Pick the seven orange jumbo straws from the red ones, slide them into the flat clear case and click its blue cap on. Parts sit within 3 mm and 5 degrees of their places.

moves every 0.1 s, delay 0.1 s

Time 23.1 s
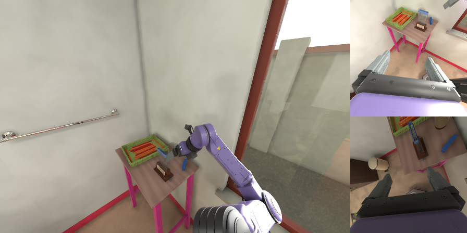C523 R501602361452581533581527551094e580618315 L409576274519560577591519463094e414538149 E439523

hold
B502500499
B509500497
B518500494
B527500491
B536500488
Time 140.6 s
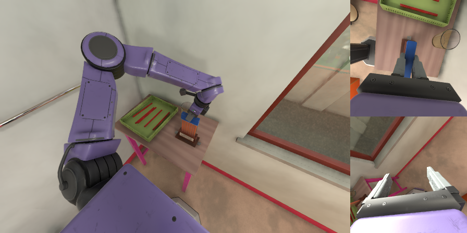C549 R634592213538581544542527414094e579607140 L518614347474595516552500585021e454532329 E535549

hold
hold
hold
hold
hold
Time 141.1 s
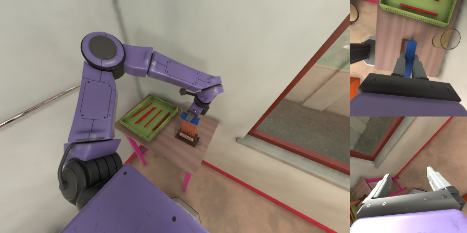C549 R634592213538581544542527414094e579607140 L518614347474595515552501585021e454531329 E535549

L499498499500499500500
L499498499501499500500
hold
L499498500
hold
hold
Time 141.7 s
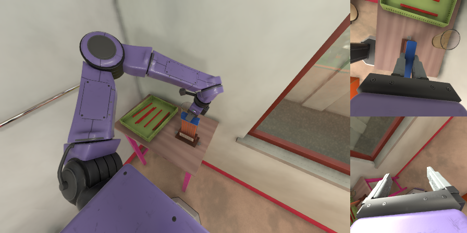C549 R634592213538581544542527414094e579607140 L518613347474595515551500586021e454531329 E535549

hold
L499501500
L499502500
hold
L499502500500500501522
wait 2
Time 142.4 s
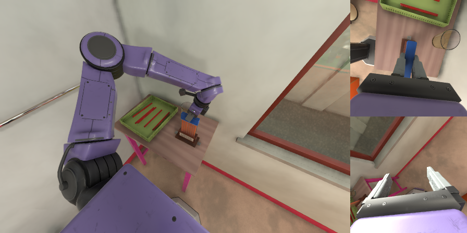C549 R634592213538581544542527414094e579607140 L518614347474595515551500586042e454531329 E535549

L500500500
L500499500500500500504
L501495500
L501489499500500500510
L502477499
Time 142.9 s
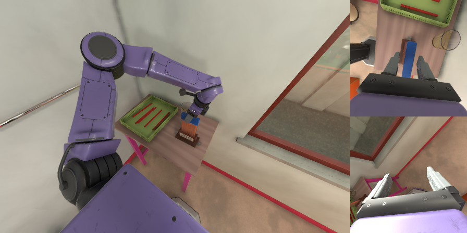C549 R634592213538581544542527414094e579607140 L518613347474595515551500586057e454531328 E535549

L503466498500500500518
L506455496
L510449494500500500514
L512449493
L512455493500500500505
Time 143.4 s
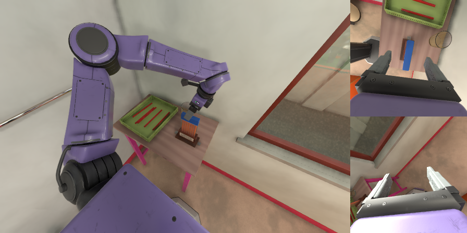C549 R634592213538581544542527414094e579607140 L520597345474595515551500586089e454524323 E535549

L509466494
L506478496
L503488499
hold
hold
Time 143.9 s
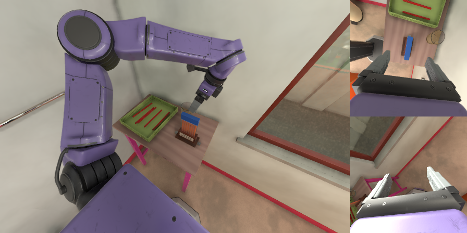C549 R634592213538581544542527414094e579607140 L523585344474595515551500586094e456521320 E535549

hold
hold
hold
hold
hold
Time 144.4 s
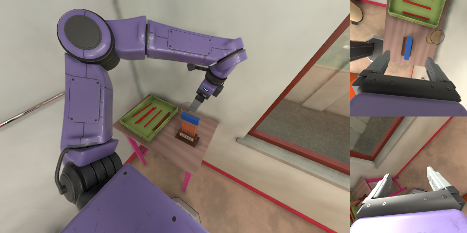C549 R634592213538581544542527414094e579607140 L523585344474595515551500586094e456521319 E535549

hold
hold
hold
hold
hold
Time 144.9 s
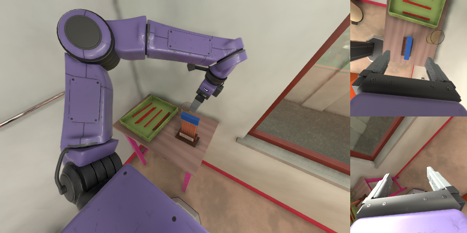C549 R634592213538581544542527414094e579607140 L523585344474595515551500586094e456521319 E535549

done
